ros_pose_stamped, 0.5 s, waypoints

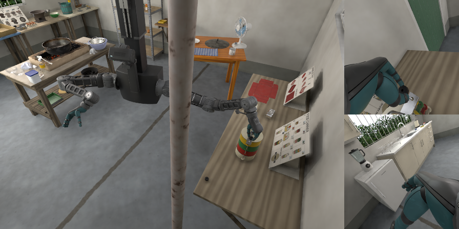R 504 -286 297, 81 17 -55, 13 -98 -12, 96, tips 15 -12 123, 21 106 124, 4 106 125, -13 107 122. L 302 852 274, 0 0 -100, -75 -66 0, 11, tips 15 -29 124, 15 -65 126, 7 -45 64, -10 -42 56. Base. Camera 1248 593 1219, -72 -19 -66, -25 97 -1
right_pose: {position: {x: 0.5036, y: -0.2859, z: 0.2970}, orientation: {x: -0.881, y: -0.027, z: -0.464, w: 0.085}}
right_gripper: {position: 0.0960}
right_thumb: {thumb_x: 0.0150, thumb_y: -0.0120, thumb_z: 0.1231}
right_index: {index_x: 0.0211, index_y: 0.1057, index_z: 0.1242}
right_middle: {middle_x: 0.0040, middle_y: 0.1062, middle_z: 0.1253}
right_ring: {ring_x: -0.0125, ring_y: 0.1067, ring_z: 0.1216}
left_pose: {position: {x: 0.3022, y: 0.8520, z: 0.2745}, orientation: {x: -0.911, y: 0.413, z: -0.002, w: 0.001}}
left_gripper: {position: 0.0110}
left_thumb: {thumb_x: 0.0153, thumb_y: -0.0287, thumb_z: 0.1244}
left_index: {index_x: 0.0150, index_y: -0.0647, index_z: 0.1257}
left_middle: {middle_x: 0.0065, middle_y: -0.0447, middle_z: 0.0636}
left_ring: {ring_x: -0.0100, ring_y: -0.0425, ring_z: 0.0564}
base: {forward: 0.0000, left: 0.0000, turn_left: 0.000}

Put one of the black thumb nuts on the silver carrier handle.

right_pose: {position: {x: 0.5036, y: -0.2861, z: 0.2976}, orientation: {x: -0.881, y: -0.027, z: -0.464, w: 0.084}}
left_pose: {position: {x: 0.3022, y: 0.8520, z: 0.2665}, orientation: {x: -0.911, y: 0.412, z: 0.002, w: 0.002}}
left_gripper: {position: 0.0000}
left_thumb: {thumb_x: 0.0161, thumb_y: -0.0377, thumb_z: 0.1223}
left_index: {index_x: 0.0162, index_y: -0.0557, index_z: 0.1235}
left_middle: {middle_x: 0.0065, middle_y: -0.0447, middle_z: 0.0635}
left_ring: {ring_x: -0.0100, ring_y: -0.0425, ring_z: 0.0563}
base: {forward: -0.0002, left: -0.0004, turn_left: 0.000}
